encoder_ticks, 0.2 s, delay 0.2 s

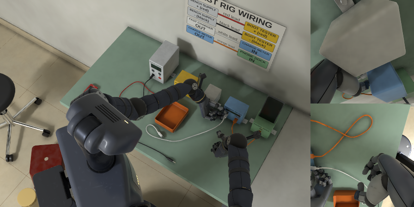R joints 65 9 -90 69 -96 60 -32, 526 115 149, -3 86 -51, -7 -51 -86, 11, tips 18 29 106, 17 66 107, 6 43 74, -10 41 66, -21 39 60. L joints 28 16 1 45 61 -62 102, 645 254 48, 65 -75 -13, 14 -5 99, 17, tips 16 -30 124, 23 -62 125, 7 -63 125, -10 -40 65, -22 -39 60. Torso joints 869. Base. Camera 72 -418 1569, 17 48 -86, 93 -38 -3
2790,2150,1022,2834,953,2736,1687,11,18,29,106,17,66,107,6,43,74,-10,41,66,-21,39,60,2368,2230,2064,2556,2747,1346,3203,17,16,-30,124,23,-62,125,7,-63,125,-10,-40,65,-22,-39,60,869,0,0,2048

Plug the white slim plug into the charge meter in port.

2790,2152,1022,2837,953,2736,1687,11,18,28,107,17,66,107,6,43,74,-10,41,65,-21,39,59,2249,2276,2034,2850,2654,1251,3413,20,15,-27,124,23,-67,125,7,-69,125,-10,-40,66,-21,-39,59,869,0,0,2048
